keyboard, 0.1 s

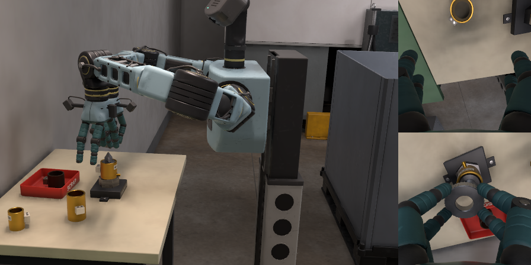R -252 438 1389, 1 100 1, -42 1 -91, 29, tips 19 -23 131, 19 23 130, -19 25 130, -19 -25 130. L -244 402 1189, 0 100 1, 26 -1 97, 112, tips 19 66 131, 19 -66 131, -19 -67 131, -19 66 131. Base. Camera 1450, 1 28 96, 100 -3 0

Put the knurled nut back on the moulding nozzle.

R> f5 x15 thumb -1 0 -2 L> d1 s9
